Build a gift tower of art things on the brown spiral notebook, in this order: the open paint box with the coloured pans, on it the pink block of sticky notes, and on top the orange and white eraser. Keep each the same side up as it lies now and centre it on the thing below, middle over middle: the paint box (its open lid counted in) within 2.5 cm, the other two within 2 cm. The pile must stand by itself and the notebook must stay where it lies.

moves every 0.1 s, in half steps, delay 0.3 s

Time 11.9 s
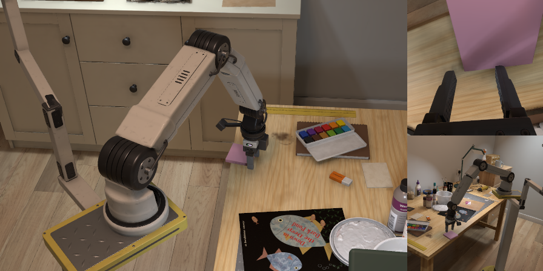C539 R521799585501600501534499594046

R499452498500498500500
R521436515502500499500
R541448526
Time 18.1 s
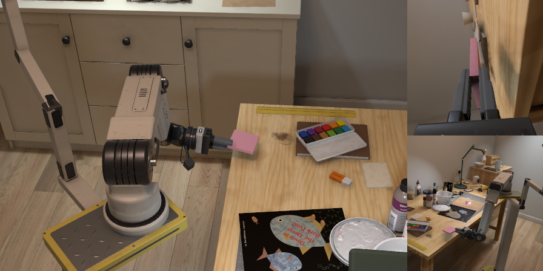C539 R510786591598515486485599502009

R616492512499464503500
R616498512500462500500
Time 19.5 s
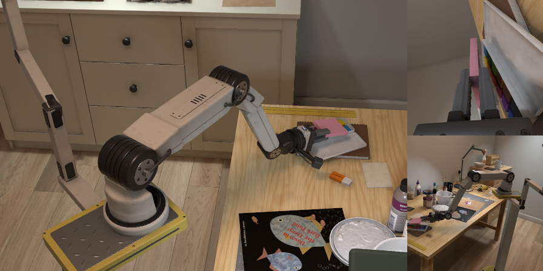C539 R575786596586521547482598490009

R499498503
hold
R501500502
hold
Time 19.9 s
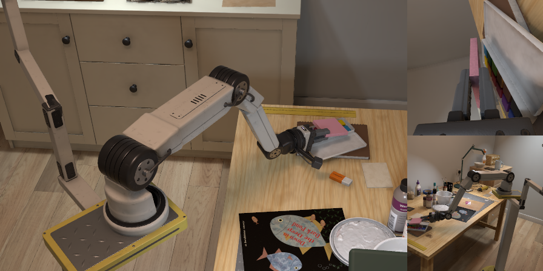C539 R575785597586521547482598490009

hold
R500508500
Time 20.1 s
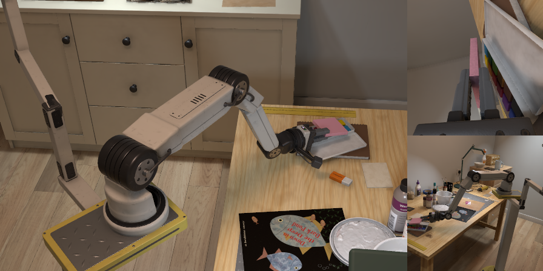C539 R575786597586521547482598490009

R500516500
R500518500
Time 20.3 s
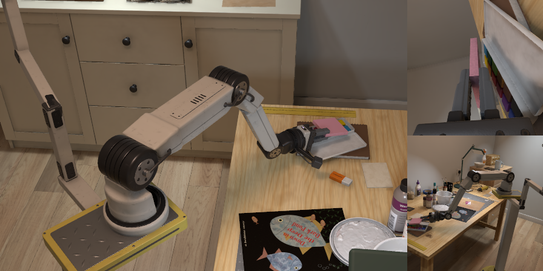C539 R575786597586521547482598490009

R500516500
R500510500
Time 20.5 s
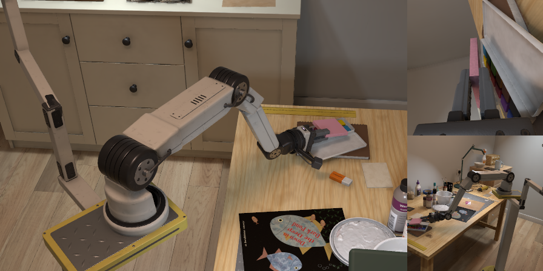C539 R575787597586521547482598490009

R500504500500500500533
hold
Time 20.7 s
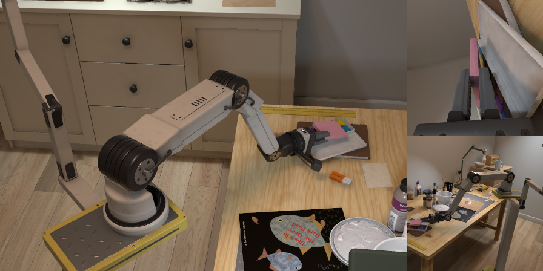C539 R575789597586521547482598490009

hold
hold
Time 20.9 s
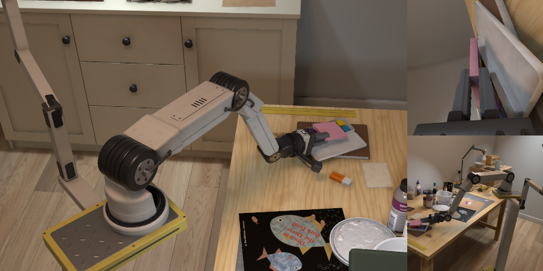C539 R575789597586521547482598490024

hold
hold
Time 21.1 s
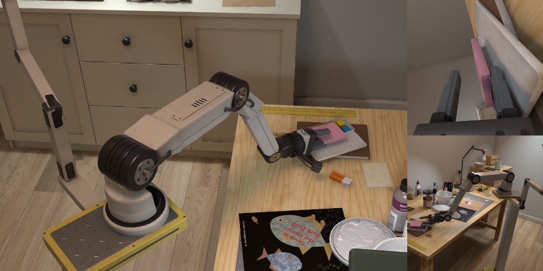C539 R575789597586521547482598490042

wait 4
R485498491
R471492482
R465480480498500501500
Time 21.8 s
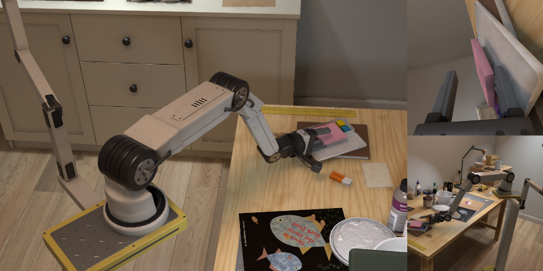C539 R575789597586521547482598490042

R471470482489502500506
R482466477467510499500
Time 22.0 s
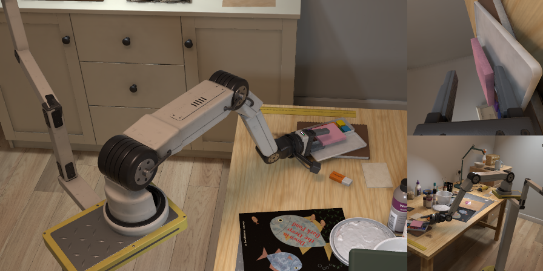C539 R572789595586521547482598490042

R491468469446518496500
R504476464438522496500
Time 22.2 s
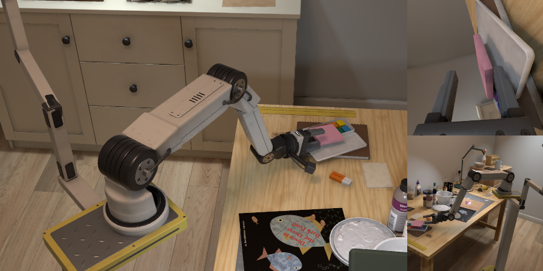C539 R568785592587524544482597484048

R518488460438526498500
R524494459441528499500
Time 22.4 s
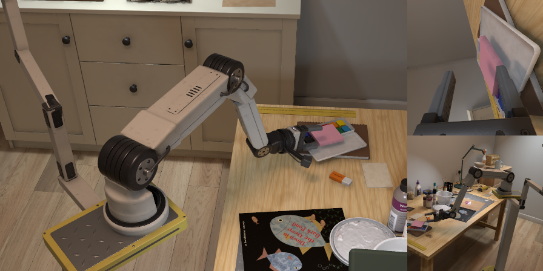C539 R568782589590531532481592465048

R524496459443528509500
R522498458446526516500
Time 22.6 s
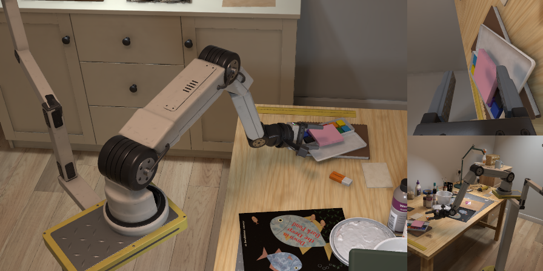C539 R569781586592535519478585452048

R522502460452524525500
R520512459456520534500
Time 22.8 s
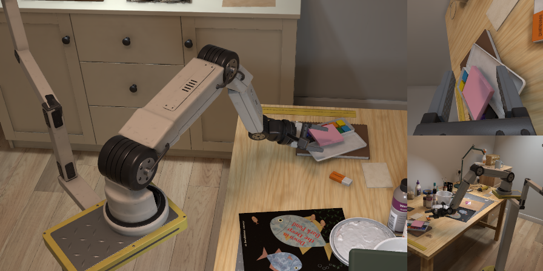C539 R572780581592539502471573438048

R518516460461516540500
R515518463467512546500
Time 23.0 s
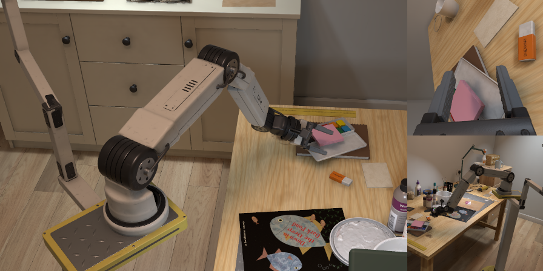C539 R575781576586548483456554428048

R514518466476508551500
R513522469481502553500
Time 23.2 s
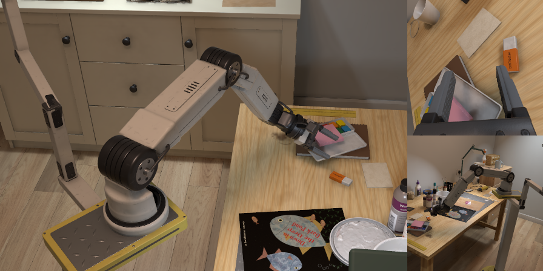C539 R576782573579555474447541425048

R510530476489496552500
R506534484495494545500
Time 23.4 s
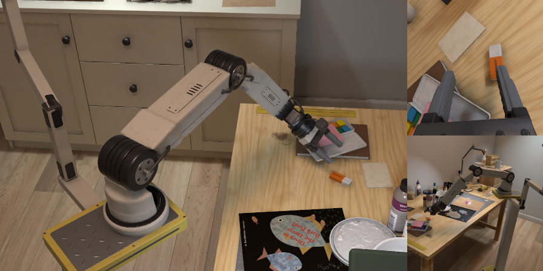C539 R578784568564569465438519424048

R503522492498496527500
hold
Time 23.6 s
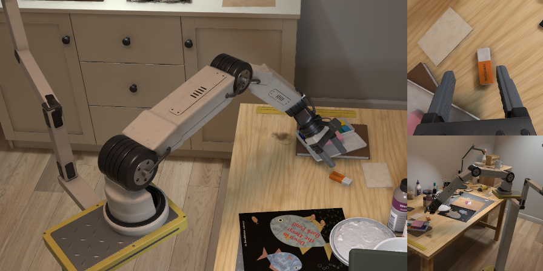C539 R579788566551578464437505423048

hold
R505522496500502500500
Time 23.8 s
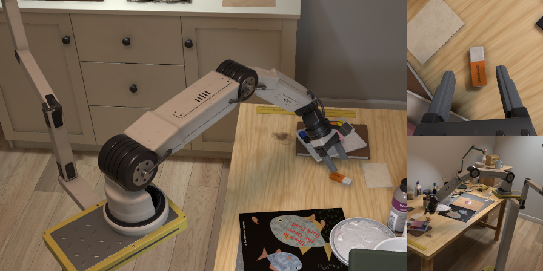C539 R579790566545582464437500422048

R510544492500504500500
R511550489
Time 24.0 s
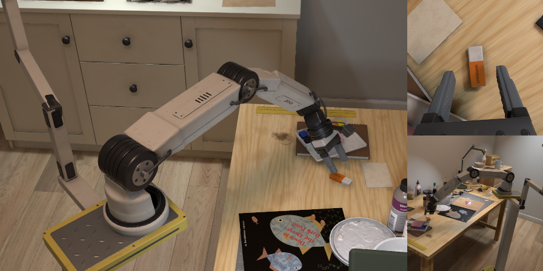C539 R579790565545582464437500422048

R510540492500502500460
R507524495500500500460
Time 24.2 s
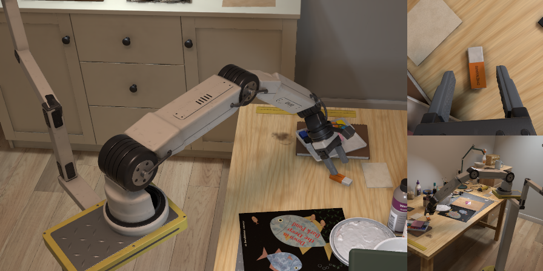C539 R580795564544582463436500423048

R503508497500500500460
R502500499500500500473
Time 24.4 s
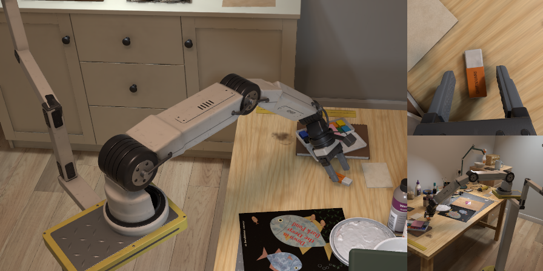C539 R581798564544582463436500423048

hold
hold
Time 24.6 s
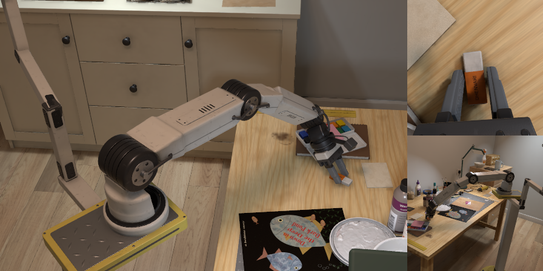C539 R581800563544582463436500423021

hold
hold
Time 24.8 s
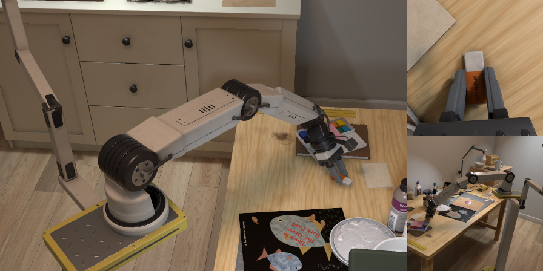C539 R582800563544582463436500423021

R499470503
R499442509500494500500
R497428538500472500500
R493436566500450500500
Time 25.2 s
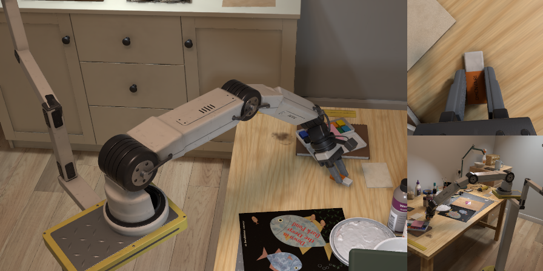C539 R581799563544582463436499423021

R490452591500434500500
R489470602500428500500
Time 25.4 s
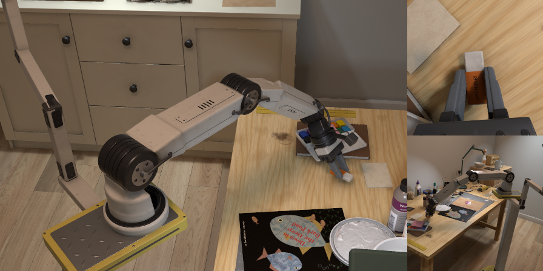C539 R581790567547582467442500418021

R486488606500424500500
R486500606502424499500
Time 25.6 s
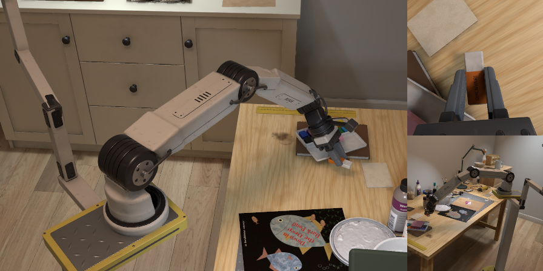C539 R581785573552582475457500410021

R486510597500430500500
R487512583500440500500
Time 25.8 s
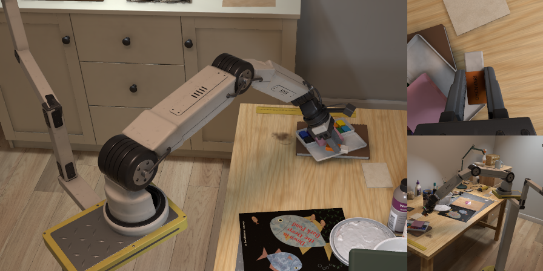C539 R579783584556582490483500402021

R491518551500460500500
R497522523502480499500
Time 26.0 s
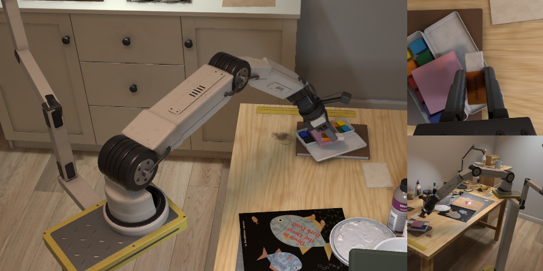C539 R578783595557582506510500401021

R500524506
R501524502
